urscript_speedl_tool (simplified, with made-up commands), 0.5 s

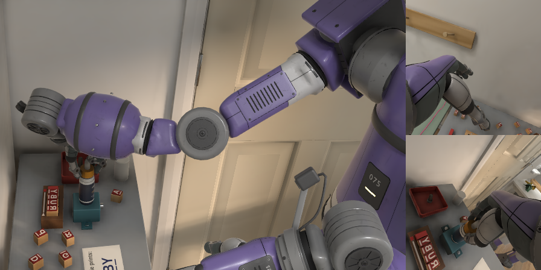R -147 751 898, 0 100 0, 70 0 71, 27, tips 16 26 124, 24 67 126, 7 68 126, -10 43 55. L 47 528 458, -56 65 51, 70 5 72, 96, tips 15 12 123, 21 -106 124, 4 -106 125, -13 -107 122. Base. Camera 884, 8 57 82, 99 -14 0

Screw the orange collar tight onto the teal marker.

right: speedl(in_tool([0.000, 0.002, 0.001, 0.00, 0.00, -1.76]), a=5)
right: rq_move(165)
right: set_thumb([-0.002, -0.004, 0.000])
right: set_index([0.000, 0.008, -0.002])
right: set_middle([0.000, 0.006, -0.002])
right: set_ring([0.000, -0.006, 0.019])
left: speedl(in_tool([0.000, 0.000, 0.000, 0.00, 0.00, 0.00]), a=5)
left: rq_move(0)
left: set_thumb([0.000, 0.000, 0.000])
left: set_index([0.000, 0.000, 0.000])
left: set_middle([0.000, 0.000, 0.000])
left: set_ring([0.000, 0.000, 0.000])
set_base([0.000, 0.000, 0.000])
